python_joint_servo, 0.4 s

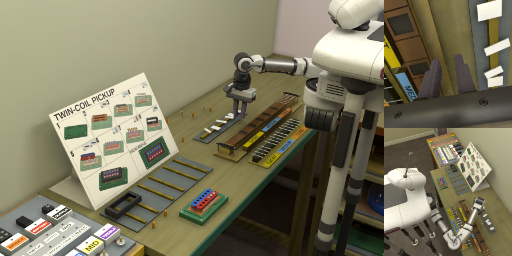R joints 82 92 -81 124 -83 96 -48, 610 -137 82, 0 0 -100, 100 0 0, 21. Torso joints 662. Base. Camera -175 1440 910, 48 -75 -45, -83 -55 3
arm.servo_j([1.439, 1.614, -1.415, 2.165, -1.443, 1.673, -0.835])
arm.gripper.move(0.021)
torso.move(0.662)
base.move(0.000, 0.000, 0.000)

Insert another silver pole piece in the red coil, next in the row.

arm.servo_j([1.487, 1.588, -1.466, 1.993, -1.512, 1.658, -1.061])
